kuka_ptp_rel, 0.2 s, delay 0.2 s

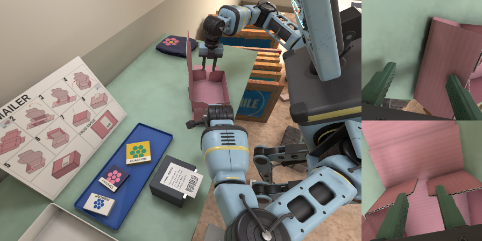R joints 144 50 -99 104 -78 91 -46, 521 -253 83, 1 1 -100, -98 -18 -2, 38. L joints 131 52 -91 127 96 -56 87, 448 89 59, 12 -56 -82, 17 -80 57, 69. Torso joints 266. Base. Camera 423 593 641, 19 -63 -75, -96 -27 -2

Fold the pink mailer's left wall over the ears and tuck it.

R: PTP_REL {A1 0.17, A2 -0.03, A3 0.08, A4 -0.02, A5 0.10, A6 0.15, A7 0.03}
R: GRIP(40.0)
L: PTP_REL {A1 1.08, A2 -3.93, A3 -0.09, A4 -2.15, A5 -0.15, A6 0.32, A7 2.28}
L: GRIP(69.6)
SET_torso({t1 -1.3})
